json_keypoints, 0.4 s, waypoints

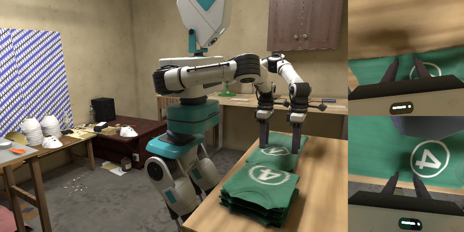R 356 97 796, 0 0 -100, 1 -100 0, 51. L 491 97 796, 1 0 -100, 1 -100 0, 52. Base. Camera 607 -1006 1212, -55 80 -24, 83 56 -4
{"right": {"points": [355.8, 96.5, 916.2, 355.9, 132.7, 796.3, 356.3, 61.3, 796.1]}, "left": {"points": [490.6, 97.1, 916.3, 491.6, 60.9, 796.4, 491.2, 132.9, 796.2]}, "base": [0.0, 0.0, 0.000]}

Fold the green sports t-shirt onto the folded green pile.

{"right": {"points": [357.0, 96.1, 912.2, 356.0, 131.2, 792.3, 356.3, 62.0, 792.0]}, "left": {"points": [491.0, 97.9, 912.2, 491.3, 63.3, 792.3, 490.9, 132.3, 792.2]}, "base": [0.2, 0.0, 0.000]}
